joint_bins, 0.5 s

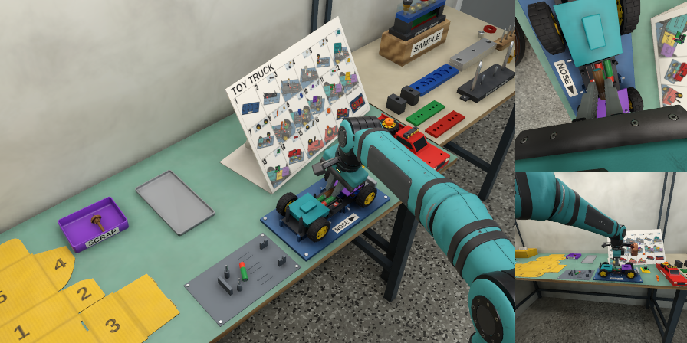R joints 13 -1 108 7 59 62, 679 -117 97, 25 5 -97, 94 20 26, 13. Camera -89 504 1098, 64 -33 -70, -47 -88 -1

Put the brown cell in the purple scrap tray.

89 140 111 112 138 178 18
